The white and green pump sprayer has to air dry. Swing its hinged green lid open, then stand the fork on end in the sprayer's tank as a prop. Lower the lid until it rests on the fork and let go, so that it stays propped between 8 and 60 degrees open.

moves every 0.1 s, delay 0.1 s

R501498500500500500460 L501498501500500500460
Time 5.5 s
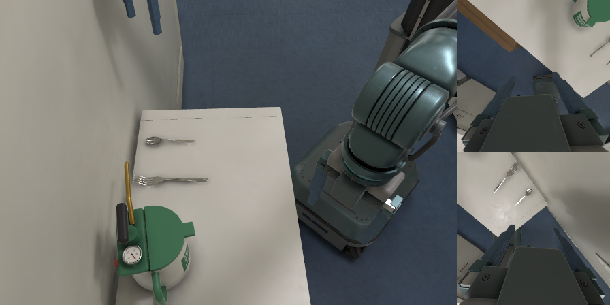C554 R453629433500600500427500568080e476566443 L542629312500600500426500568080e559566332

R503498494497500502460 L498498501500502502460
R505498484493499504460 L492498502499506506460
R508496472489498506500 L486497503499510511500
R510493461485497509500 L481495505498513515460
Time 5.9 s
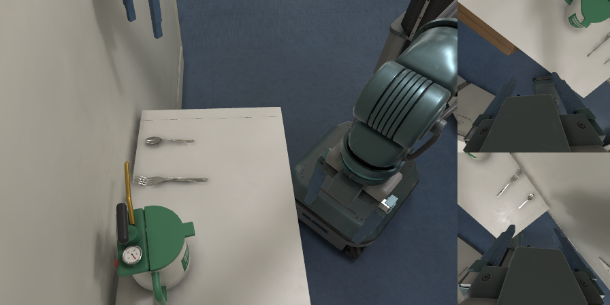C554 R454629428497600494426502568076e478566443 L539629312495600500430496572069e559566332

R511489454481497511460 L477492505497515517460
R512484451480498511460 L476489506497516518460
R511480451479498511460 L475487506496516518467
R510477450479498511500 L476485506496516518500
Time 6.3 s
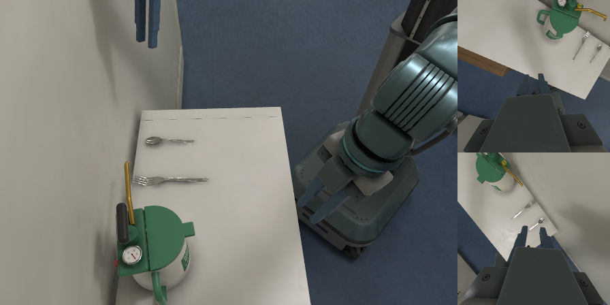C554 R458624409483593469423507564019e489566441 L529626315471596500450485585011e564566334

R508474451479498511500 L476483506496516518500
R507470451479498511500 L477481507496516518500
R506466450479497511500 L477479507496516518500
R506463448480497511500 L477477507496516518500
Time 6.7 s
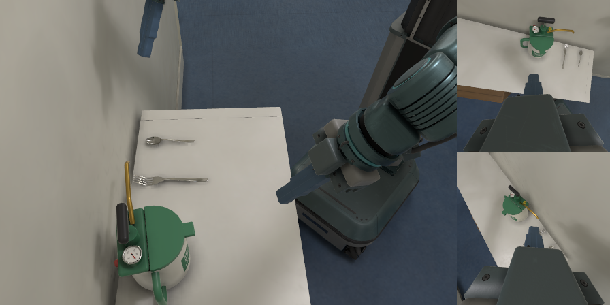C554 R460614388471576443420513558000e499566438 L519619317448585504476480595000e568566335

R506460447480497511500 L476475508496516518500
R508458447480497511500 L476475510496517517500
R510456446480497511500 L476473511495517517500
R511454446480498511500 L476472511495516518500
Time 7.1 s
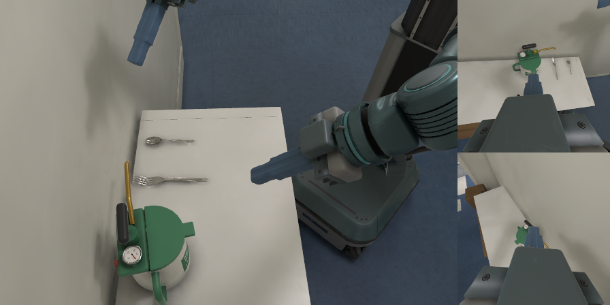C554 R463598365463552423415515551000e505566430 L509610320431570515504484599000e569566332

R511455447481499511500 L477471510495515518500
R511457451483499510500 L478472510495515517500
R510465460486500508500 L482475509495512514500
R508473471490501506500 L488481507496509511500
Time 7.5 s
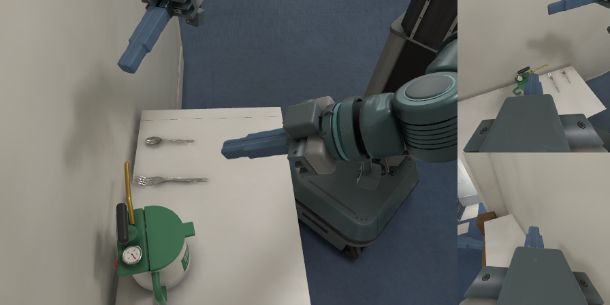C554 R467582343459525412412514545000e511566417 L499599324420553526528495596000e566566329

R506483484494501504500 L494487505498505507500
R503491494
R501496500
hold
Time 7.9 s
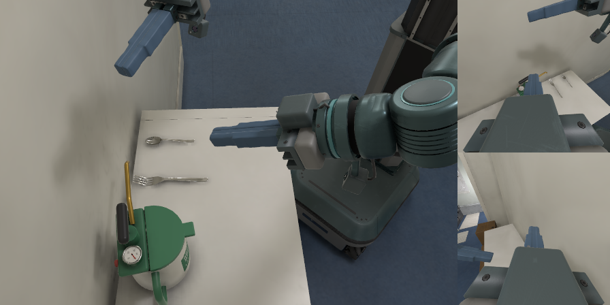C554 R468577337457517411412513546000e513566410 L496596325417547530534500594000e564566327

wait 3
R502497502 L501498502
hold
hold
R501497501500500500500
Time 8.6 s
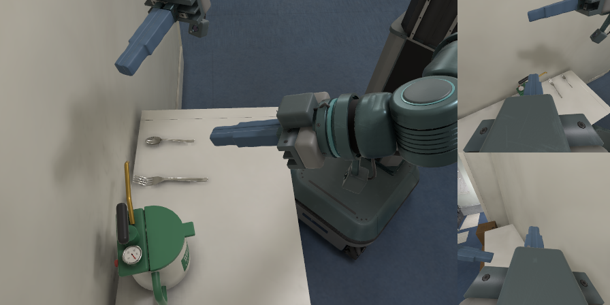C554 R468576337457517411412514545000e514566411 L496596326417547530534500594000e564566328

hold
R501498501
R501500501 L501499501
R501503501e499505499 L501502501e499505499
R501506501e499509499 L501507501e499509499
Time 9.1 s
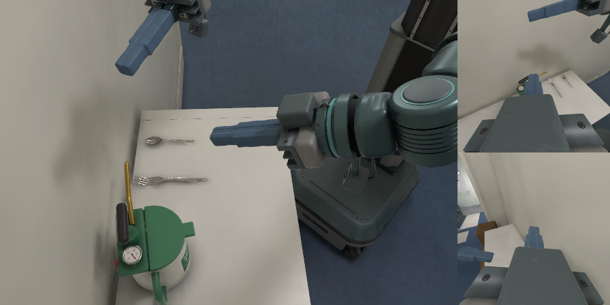C554 R469577337457517411412514545000e514566410 L496596326417548530534500594000e564566328

R500511501e499514500 L501511501e499514499
R500514501e499516499 L501514501e499516499
R501518501e499519499 L501518501e499519499
R501521501e499521499 L501521501e498521499
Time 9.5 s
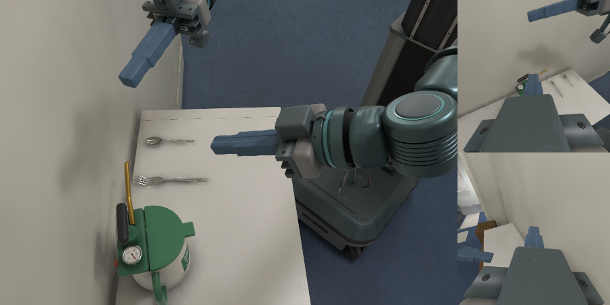C554 R468583337457517411412514545000e513571410 L496602326417547530534500594000e564571328

R501524501e499523499 L501525501e498523499
R501527501e499523499 L501527501e497523499
R501526501e499523499 L500526501e497523499
R501524501e499523499 L500524501e498523499
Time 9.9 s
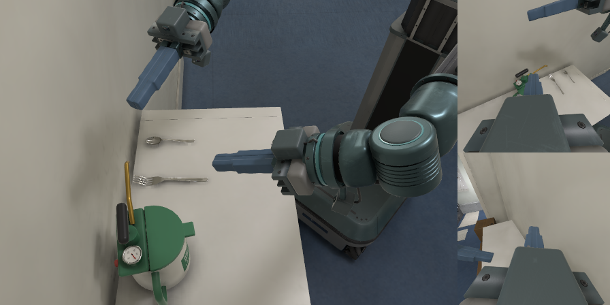C554 R468593337457518412412514546000e513580410 L496613326418549530534500594000e564580328

R501523501e499523499 L501523501e499523498
R501523501e499523499 L501524501e499523499
R501523501e499523499 L501524500e499523498
R501523501e499523499 L501523500e499523498
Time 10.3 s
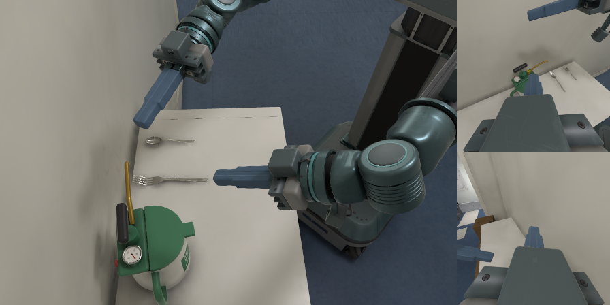C554 R468603337457518412412514546000e513590410 L496623326418549530534500594000e564590328

R501523501e499523499 L501523501e499523499
R501523501e499523499 L501523501e499523499
R501523501e499523499 L501524501e499523499
R501523501e499523499 L501524501e499523499
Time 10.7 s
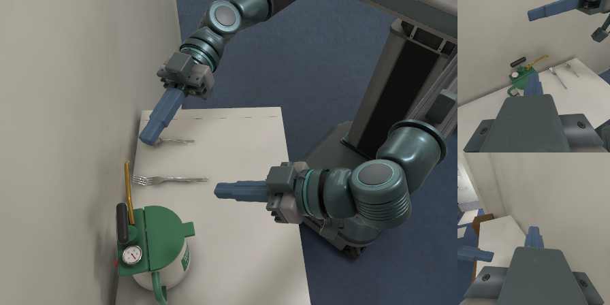C554 R469613337457518412412514546000e513600410 L496632326418549530534500594000e564600328

R501524501e499523499 L501524501e499523499
R500524501e499522499 L501524501e498522499
R500524501e499523499 L500524501e498523499
R501524501e499523499 L500524501e498523499
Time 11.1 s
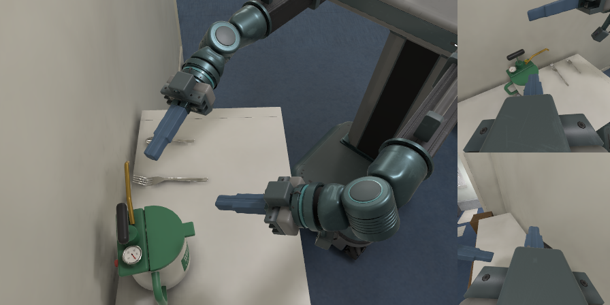C554 R469622337457518412412514546000e513610410 L496641326418549530534500594000e564610328

R501524501e499523499 L501524501e499523499
R501523500e499523499 L501524501e499523499
R501522501e499522499 L501523500e499522499
R501522501e499523500 L501523500e499523498
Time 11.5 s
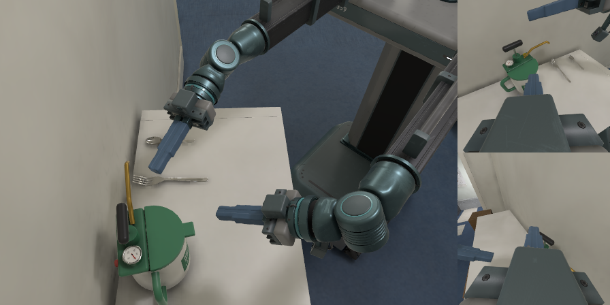C554 R468634337457518412412514546000e513620410 L496653326418549530534500594000e564620328

R501523501e499523499 L501523501e499523499
R500524501e499523499 L501524501e499523499
R500523501e499523499 L500524501e498523499
R501523501e499523499 L500523501e499523499
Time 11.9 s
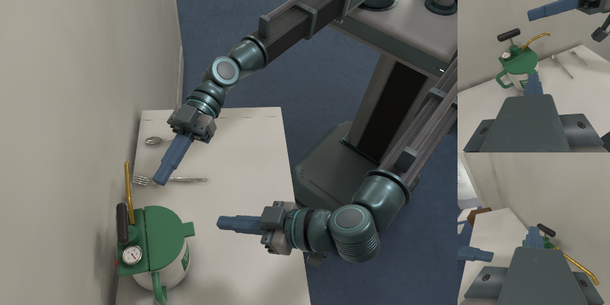C554 R468643337457518412412514546000e513630410 L496663326418549530534500594000e564630328

R501523501e499523499 L501523501e499523499
R501523501e499523499 L501523501e499523499
R501524500e499523499 L501524500e499523499
R501523500e499523499 L500523500e499523499
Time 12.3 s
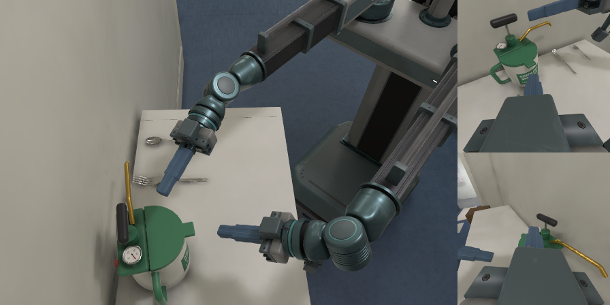C554 R469653337457518412412514546000e513640410 L496673326418549530534500594000e564640328

R501519501e499522500 L501520501e500522499
R500515501e499522500 L501516501e501522499
R500511501e499516500 L501512501e500516499
R500507501e499510500 L501507500e499510499
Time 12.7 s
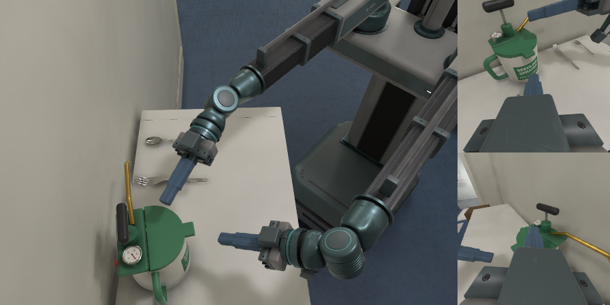C554 R468662337457517411412514545000e514650410 L496681326417547530534500594000e564650328

R501503501e500505500 L501502501e499505499
hold
L500498501
hold
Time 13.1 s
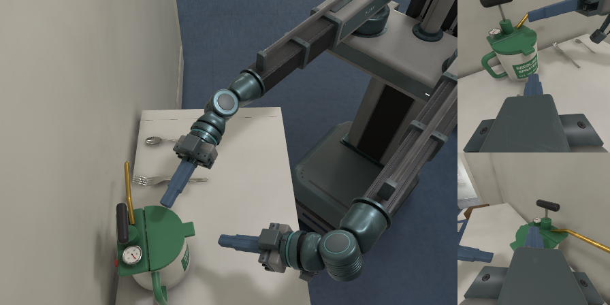C554 R469664337457517411412514545000e513653410 L496683326417547530534500594000e564653328

hold
hold
R493502492502500499500 L492499502
R486507484504500498500 L483500504500500499500
R483511480505500497500 L477500505
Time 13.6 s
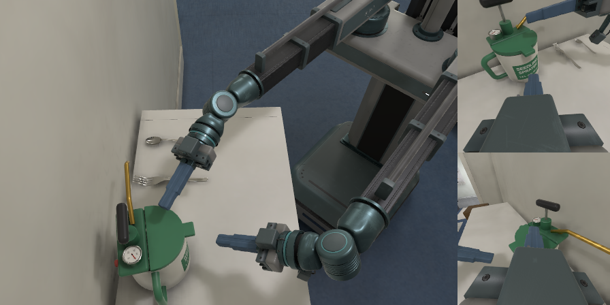C554 R468664336457518411412514545000e513653409 L495683326417547530534500594000e563653328

R487512483506499497500 L478499505
R492511487506499498500 L482498505
R495509492505500498500 L485497505
R499505496 L487497505
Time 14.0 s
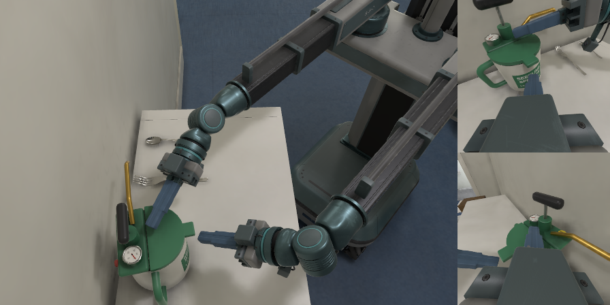C554 R461670328459527413412513546000e505653401 L485683328418548530534500594000e555653329

L488497505
L493497504
hold
hold
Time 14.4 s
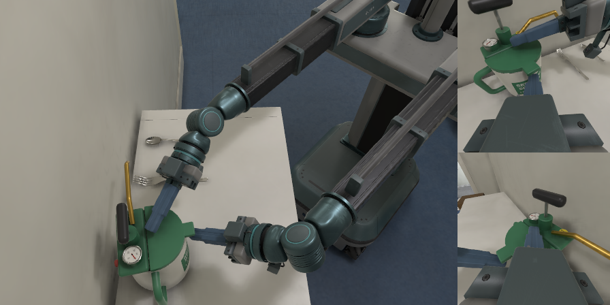C554 R461671328459529414412513547000e505653399 L481683329417548530534500594000e550653330

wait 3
L500498500
hold
L501497500
hold
hold
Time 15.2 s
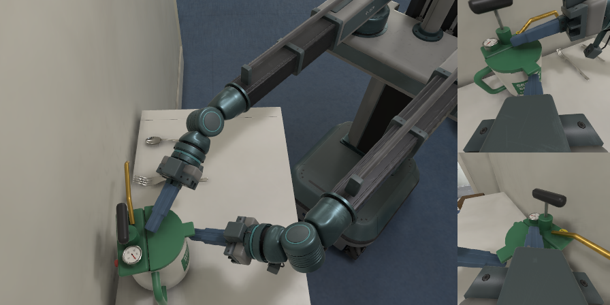C554 R461671328459529414413513547000e505653399 L481683329417548530534500594000e550653330

R500498501500500500500
R500499501 L500498500
R500501501501500499500
R500502501502500499500
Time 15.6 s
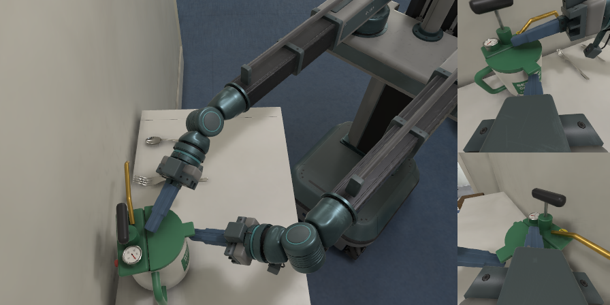C554 R461672328459530414413513547000e505653399 L481683329417548530534500594000e550653330

R500502501 L500497500
R501501501501500500500
R501501500501500499500
R501502500502500499500
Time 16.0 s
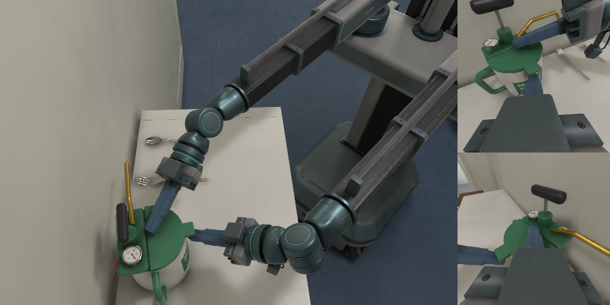C554 R461673328459532415413513547000e504653399 L481683329417548530534500594000e550653329

R500502501
R501498501500500500500 L501498501500500500500
L500499500
hold
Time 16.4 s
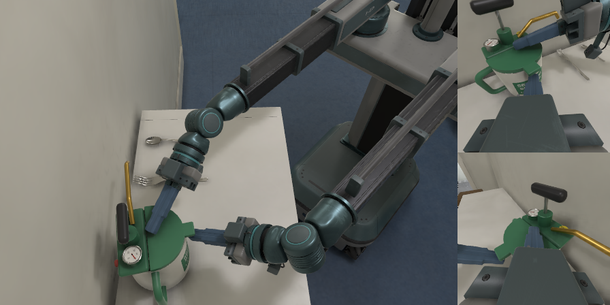C554 R461674328459533415413513547000e504653399 L481683329417548530534500594000e550653329

hold
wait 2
R500500500501500500500 L501496501500500501500
R500502500502500499500 L501494501501500502500
R501503500 L500493500501500502500
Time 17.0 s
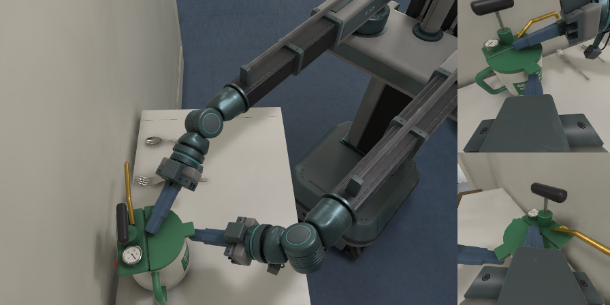C554 R460674328459533415413513547000e504653399 L481682329417547530534500594000e550653329

R501504500 L500494500501500502500
R501504500502499499500 L500494500501500503500
L499494500
L499494500501500503500
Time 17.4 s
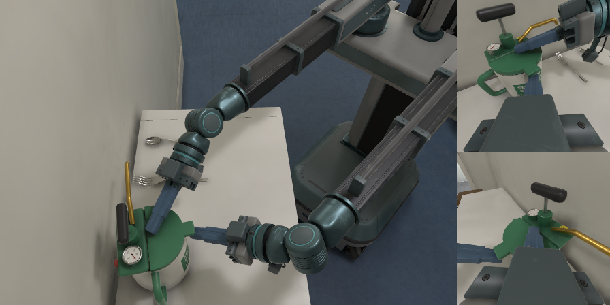C554 R461674328459533415413514547000e504653399 L481680329416544531534499594000e551653329

R501505499 L499494500
L500495500500500502500
L500496500500500502500
L500497500
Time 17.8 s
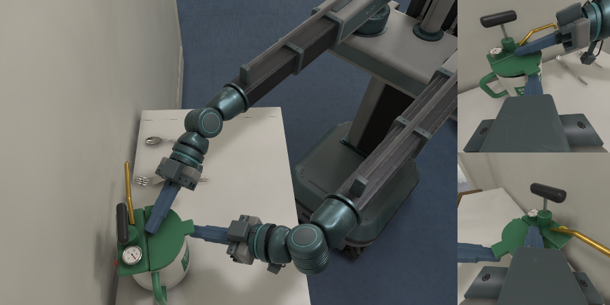C554 R460674328459533415413514548000e504653398 L481678329414541531534500594000e552653329

hold
hold
R505494502498499502500
R508482506493499504536
R510473516490499505500
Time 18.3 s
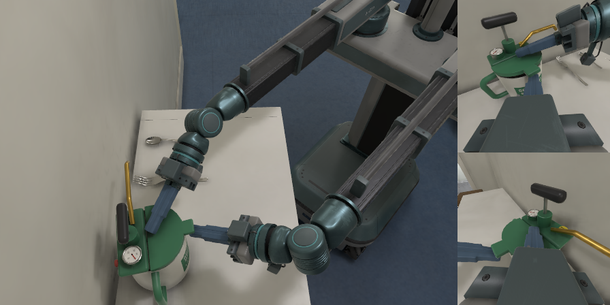C554 R461673328459532414413513547000e504653399 L481678329414540531534500594000e552653329

R511472529489500505500 L501495501500500501500
R510481546493502502500 L501489500502502504500
R507492559497505499500 L499481499503504507500
R505505560501508495500 L496476498504505510500
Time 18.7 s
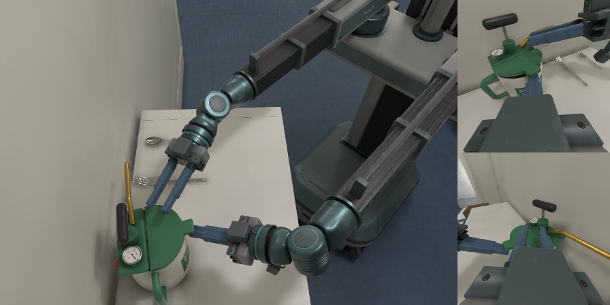C554 R465664339457517411412514545032e510653412 L481677329413538532535500594000e552653328

R503516554505510491500 L492474498504505511500
R501521542507510490500 L489474498505505510500
R499522532507510490500 L487475498505505510500
R500522521508510491500 L485477497504504509500
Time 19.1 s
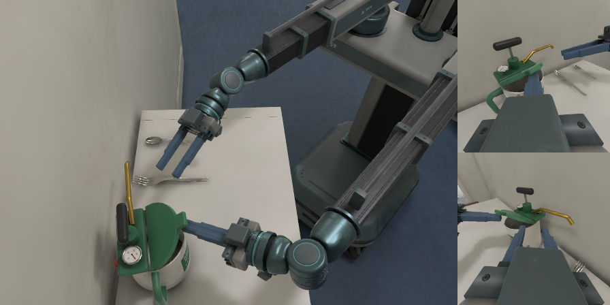C554 R467670361449527418420520557036e518653429 L478668328412523541542499591000e550653322

R502521513508509492500 L485479497504504508500
R502521508508510492500 L486483497503504506500
R500521506508511492500 L488487498502503505500
R501522507509513492500 L492490499502502503500
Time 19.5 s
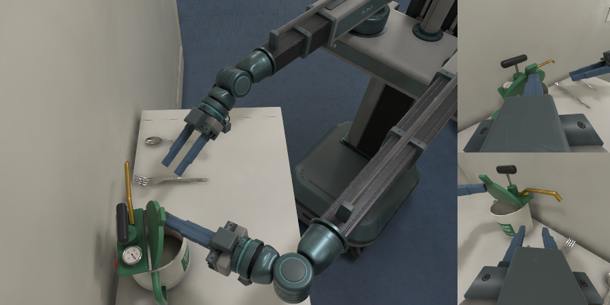C554 R467679368442542430432523570036e522653428 L471660326413511547547499588000e543653316

R503523509510516492500 L496491498501502502500
R505523513511518491500 L505494492501501502500
R506523516511520491500 L516496484500499501500
R507521517511520491500 L525497472500496500500
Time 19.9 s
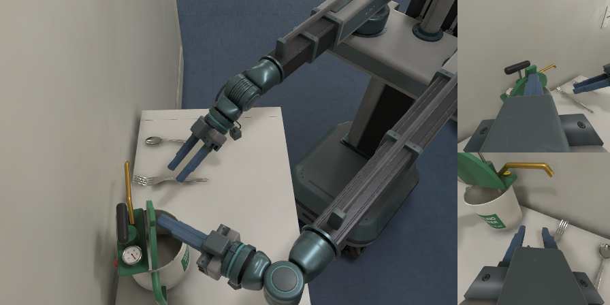C554 R467689372435558451452519586036e526653420 L469658324414507550550500587000e541653313

R508519516511521492500 L530498461500494500500
R509517515511521492500 L534498454500493500500
R511514513511521492500 L536498454500493500500
R512516511510516489500 L530498464500494500500
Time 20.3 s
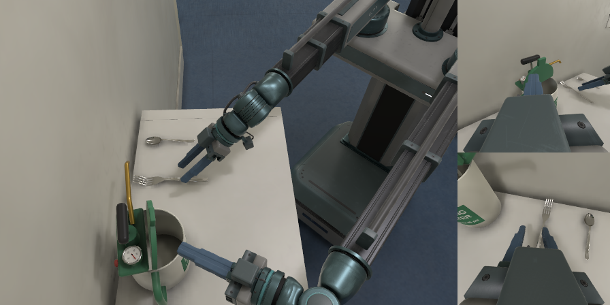C554 R471698378432571481481508598036e529653409 L481658309410507543543500590000e553653303

R512519508507511486500 L522498475500496500500
R509517505504505486500 L511498488
R506512501501500489500
R504506500499499493500
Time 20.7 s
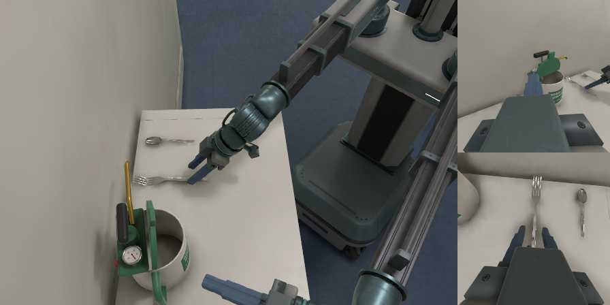C554 R475705381444583500499499600036e526653401 L491658297408507538538499593000e562653296

R502501500 L501497501
hold
hold
L500498501
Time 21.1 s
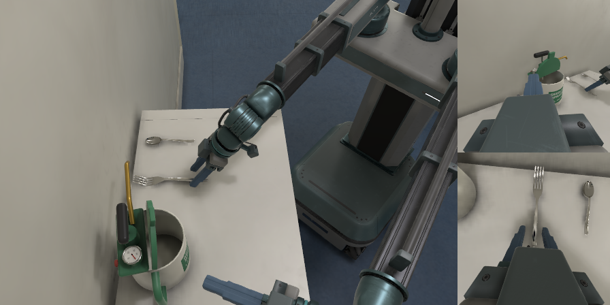C554 R476707381449586499498500600036e524653401 L491658297408507538538499593000e563653296

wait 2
L500498502
R500498501
L500498501
hold
R500498500
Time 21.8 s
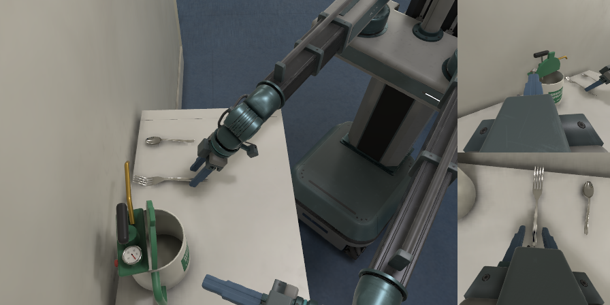C554 R476707381449586499498500600036e524653401 L491658297408507538538499593000e562653296

R500499501500500499500
R499500502500499498500
R497502503500499497500
R497502503500500496500
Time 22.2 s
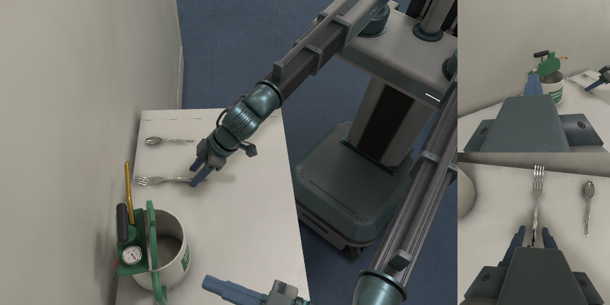C554 R475708381451587499497500600036e523653401 L491658297408507538538499593000e562653296

R498503502500500495500
R500504501500500494500
R501504501500500494500
R501503501500500494500
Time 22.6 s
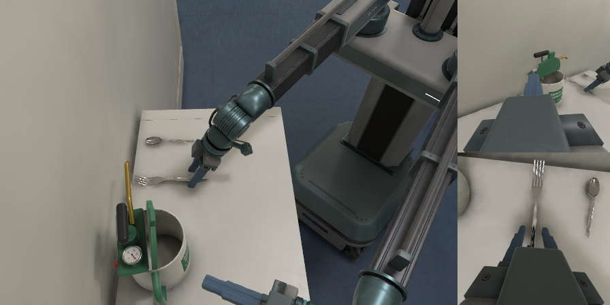C554 R474710382458591499497500600036e518653402 L491658297408507538538499593000e562653296

R500502501500500495500
R500501500500500496500
R500501501500500497500
R501501501500500497500
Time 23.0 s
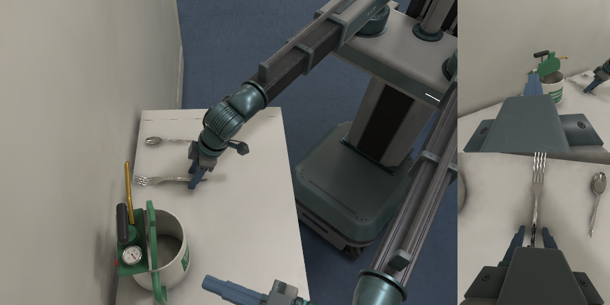C554 R475712382464593499497500600036e515653401 L491658297408507538538499593000e562653296

R501498501500500500500
R501499501500500500500
hold
hold
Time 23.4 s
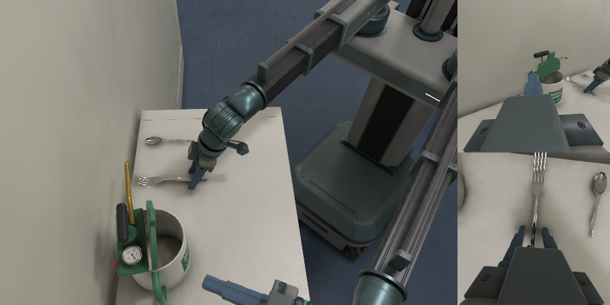C554 R475712382464593499497500600036e514653401 L491658297408507538538499593000e562653296

hold
hold
R501499501500500499464
hold
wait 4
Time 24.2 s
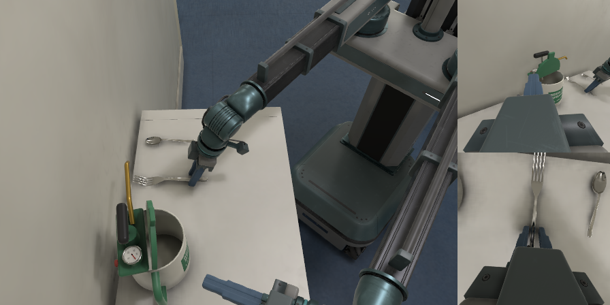C554 R475712382465594499497500600014e514653401 L491657297408507538538500593000e562653296

hold
hold
R503495499498501504500
R506491499498501509500
R510485501503497514500
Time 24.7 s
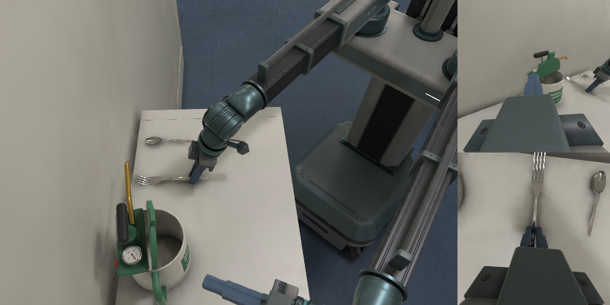C554 R475712382463593499498500600009e515653401 L491658297408507538538499593000e562653296

R513481503508493515500
R513480503513491514500
R511480502515489513500
R510479501517488513500
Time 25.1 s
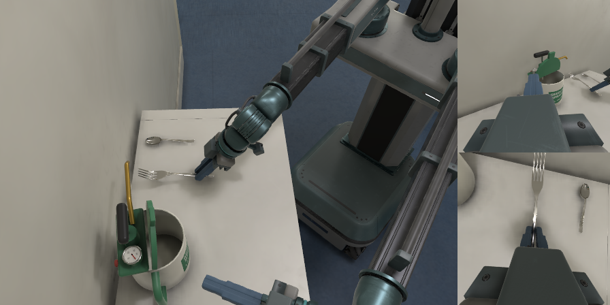C554 R480706383445584504491489599009e529653400 L491658297408507538538499593000e562653296

R511477501517488512500
R511475501517489512500
R511474500517489512500
R510472499518489512500
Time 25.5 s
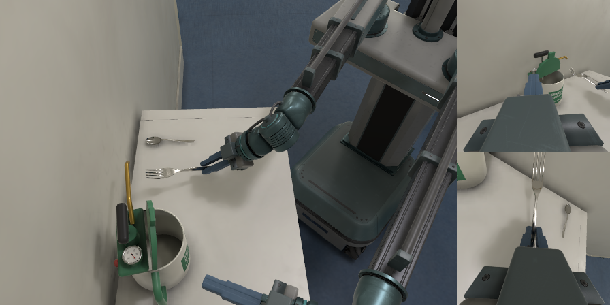C554 R484697383430570513479462590009e541653396 L491658297408507538538499593000e562653296

R509472497519490512500
R508472497519491511500
R508473497520491510500
R507473497520491509500
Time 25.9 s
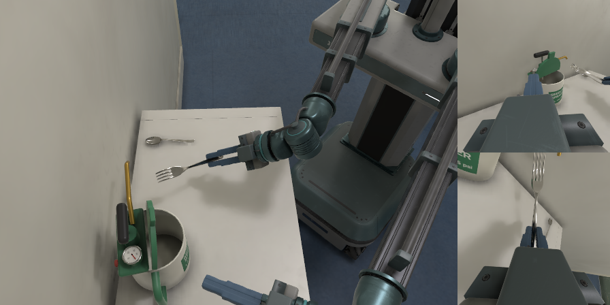C554 R488687381417554518474436573009e551653392 L491658297408507538538499593000e562653296

R506473496521492508500
R504474495522492507500
R503475493522493507500
R502474491521493507500
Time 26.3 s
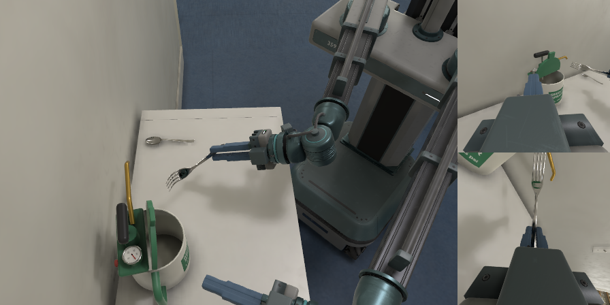C554 R490677379410538521475415546009e557653389 L491658297408507538538499593000e562653296

R501474489521493507500
R502474489522493506500
R502474489522494507500
R502473488522495507500
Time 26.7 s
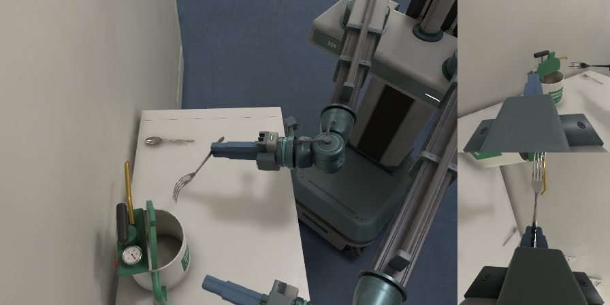C554 R491668375405524522480404518009e560653384 L491658297408507538538499593000e562653296

R501473487522495507500
R502472487522494508500
R504472489521494508500
R505471489521495509500
